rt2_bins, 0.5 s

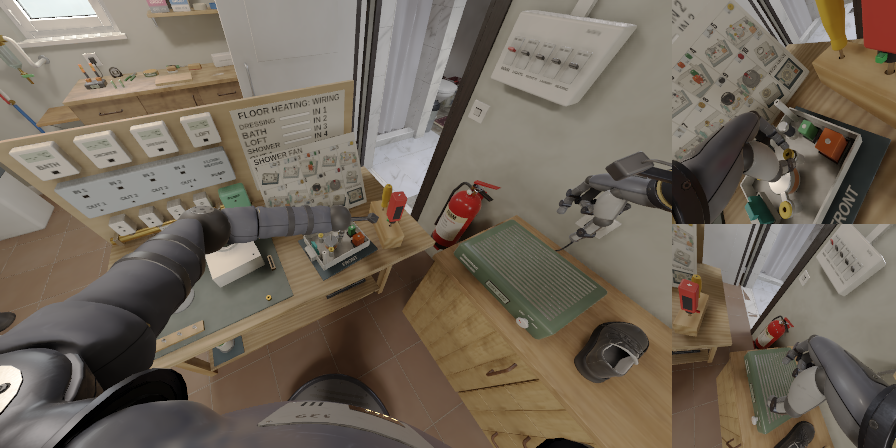R 470 -400 387, 0 0 -100, 99 -14 0, 37, tips 15 11 124, 15 82 126, 6 44 74, -10 40 66, -22 39 60. L 628 63 71, 1 -1 -100, -98 -18 0, 5, tips 15 -32 125, 15 -61 126, 7 -44 69, -10 -41 61, -21 -40 55. Base. Head 8 50. Camera 127 10 717, 64 9 -77, 14 -99 0

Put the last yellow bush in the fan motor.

0 128 128 128 128 128 128 158 128 128 128 128 128 128 128 128 128 128 128 128 128 128 128 128 128 120 128 128 128 255 128 128 128 128 128 128 128 128 128 128 128 128 128 128 128 128 128 128 128 128
